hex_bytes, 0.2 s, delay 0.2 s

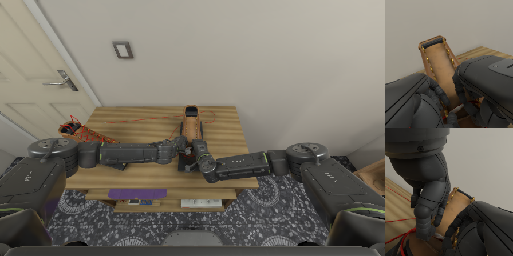R 1 602 378, -27 85 46, -6 -50 87, 0, tips 14 31 91, 16 43 92, 6 37 57, -8 35 51, -18 34 46. L -23 603 375, 41 91 8, 2 8 -100, 6, tips 15 -26 91, 15 -53 92, 5 -36 62, -8 -34 56, -18 -33 50. Base. Head 0 50. Camera 713, 0 77 64, 100 0 0

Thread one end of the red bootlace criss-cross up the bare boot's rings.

800800800800800800FE58008008008008008008008008008008008008008008008057FE8257F77FE809EC2800800800800800800800800800800800800800800800800800800800800
